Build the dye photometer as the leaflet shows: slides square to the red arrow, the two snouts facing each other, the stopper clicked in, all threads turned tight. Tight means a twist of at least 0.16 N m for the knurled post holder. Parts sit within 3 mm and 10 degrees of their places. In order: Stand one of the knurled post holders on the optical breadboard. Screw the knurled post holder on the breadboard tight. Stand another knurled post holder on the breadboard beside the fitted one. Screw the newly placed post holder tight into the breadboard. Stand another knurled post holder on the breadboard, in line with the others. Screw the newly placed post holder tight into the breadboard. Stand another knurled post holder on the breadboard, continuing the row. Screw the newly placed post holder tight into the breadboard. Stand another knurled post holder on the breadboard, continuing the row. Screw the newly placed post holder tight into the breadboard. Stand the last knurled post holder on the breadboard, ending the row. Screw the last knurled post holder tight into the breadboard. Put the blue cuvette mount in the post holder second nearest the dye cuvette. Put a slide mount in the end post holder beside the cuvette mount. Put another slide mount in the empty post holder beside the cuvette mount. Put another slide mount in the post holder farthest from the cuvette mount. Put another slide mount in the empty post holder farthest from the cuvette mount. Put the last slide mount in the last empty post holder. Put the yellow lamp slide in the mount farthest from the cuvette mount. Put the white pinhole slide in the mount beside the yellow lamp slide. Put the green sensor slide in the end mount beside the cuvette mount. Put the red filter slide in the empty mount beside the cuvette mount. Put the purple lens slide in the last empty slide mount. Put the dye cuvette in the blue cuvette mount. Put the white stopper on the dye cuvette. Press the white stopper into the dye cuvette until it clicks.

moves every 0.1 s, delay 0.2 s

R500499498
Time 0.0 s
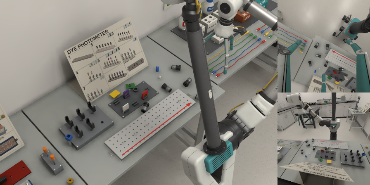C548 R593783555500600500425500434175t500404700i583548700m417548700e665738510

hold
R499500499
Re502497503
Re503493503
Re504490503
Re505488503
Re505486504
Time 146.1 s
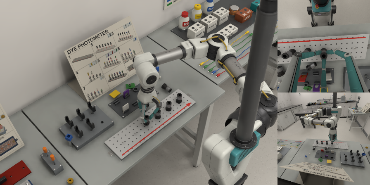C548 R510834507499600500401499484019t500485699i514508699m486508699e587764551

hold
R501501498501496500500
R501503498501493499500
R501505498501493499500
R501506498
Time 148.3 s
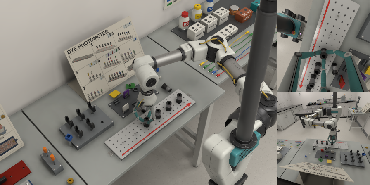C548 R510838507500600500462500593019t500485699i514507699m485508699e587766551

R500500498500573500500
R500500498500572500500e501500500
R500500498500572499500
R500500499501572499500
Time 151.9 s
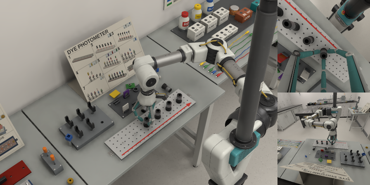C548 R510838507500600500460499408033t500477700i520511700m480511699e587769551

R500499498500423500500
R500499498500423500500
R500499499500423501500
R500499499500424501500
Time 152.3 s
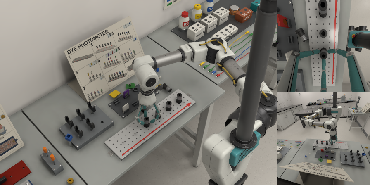C548 R510838507500600500540499409034t500477700i520511700m480512699e587768551

R500499499500424501500
R500499499500424500500
R499499499500423500500
R500499499500423500500
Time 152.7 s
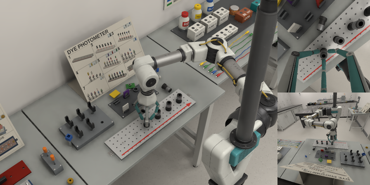C548 R510838507500600500595500468034t500477700i520511700m480512699e587768551

R500499498500423500500e501496501
R500499498500424500500
R500499498500424500500
R500499499500424500500
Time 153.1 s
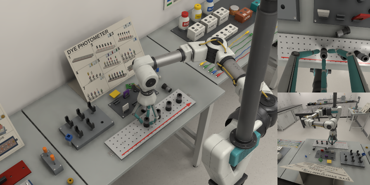C548 R510838507500600500587500549034t500477700i520511700m480512699e587767551

R500499499499423500500
R500499499499423500500
R500499499499423500500
R500499499500424500500
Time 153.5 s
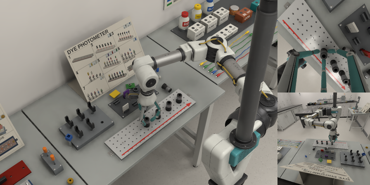C548 R510838507500600500523500597034t500477700i520511700m480512699e587767551

R500499499500424500500
R500499498500424500500e502497501
R500499498500423500500
R500499498500423500500
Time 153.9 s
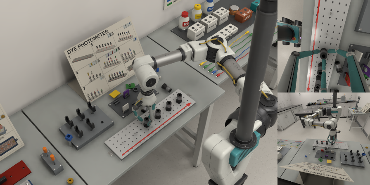C548 R510838507500600500444500583034t500477700i520511700m480512699e587767551

R500499499500423500500
R500499499500427500500
R500499499500447500500
R500499499500469500500
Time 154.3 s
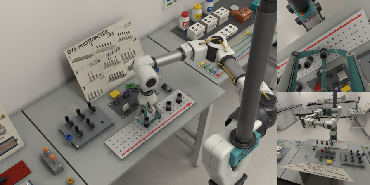C548 R510838507500600500401500514034t500477700i520511700m480512699e587766551

hold
hold
hold
hold
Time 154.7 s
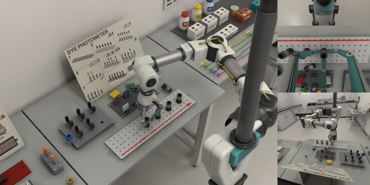C548 R510838507500600500403500477034t500477700i520511700m480512699e587766551

R500499498500501500500t500504500i497499500m502499501
Rt500506500i495498500m503498501
R500499498500502500500t500506500m504497500
Rt500506500i496497500m505497500
R499498499500503500500t500501500i496497500m505497500
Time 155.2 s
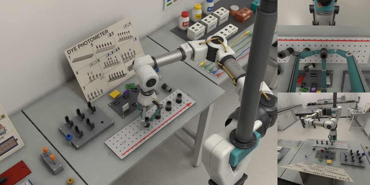C548 R510838507500600500403500477026t500481700i517510700m482510700e587766551

R499499499500507500500i496497500m505497500
R499499499500526500500t500505498i496498498m505497498
R500499499500547500500t500512497i490495496m510494496
R500499499500564500500t500517495i483492493m516490493e501499500
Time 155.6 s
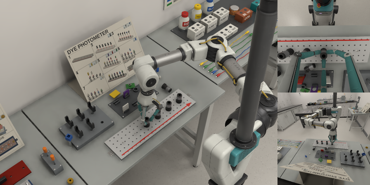C548 R510838507500600500402500482022t500482700i515507700m485508701e587766551

R500499499501573500500t500516495i481492493m516488493
R499498499501576500500
R499498499501577500500i481493493
R500498499500577500500
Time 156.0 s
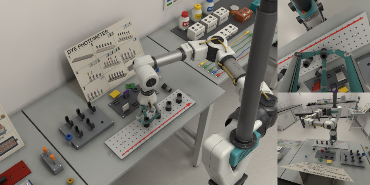C548 R510838507500600500412500547019t500485700i514506699m487509700e587766551

R500498499500577500500
R500498499500577500500m516487492
R500498499501577500500
R500498499501577500500
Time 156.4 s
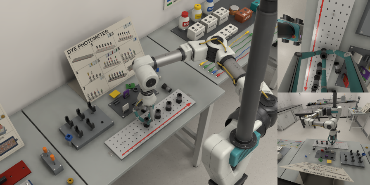C548 R510838507500600500475500597019t500485700i514507699m486509700e587767551

R500498499501577500500e501499500
R500498499500577500500
R500498498500577500500i481494493m516486492
R501498498500577500500
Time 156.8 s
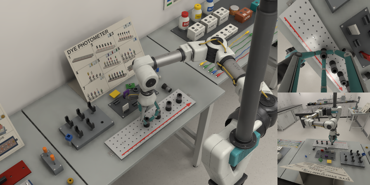C548 R510838507500600500555500583019t500485700i514507699m486509700e587767551

R501498498500577499500
R501498498500577499500
R500498498500577499500
R500498498501577500500e500500500
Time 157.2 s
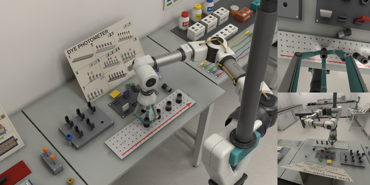C548 R510838507500600500599500515019t500485700i513508699m486508700e587768551

R500498497501577500500
R500498497501577500500
R500498497500577500500
R499498498500577500500
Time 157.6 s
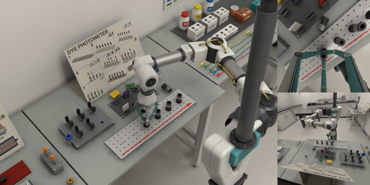C548 R510838507500600500577500437019t500485700i513508699m486508700e587768551

R499498498500577500500
R499498498500577500500e500501500
R499498498500577500500
R499498498500577500500
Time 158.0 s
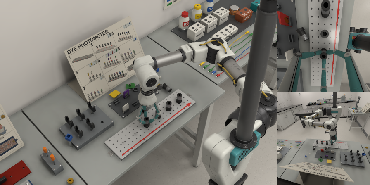C548 R510838507500600500505500400019t500485700i513508699m486508700e587769551

R499498498500573500500
R499498498500554500500
hold
hold
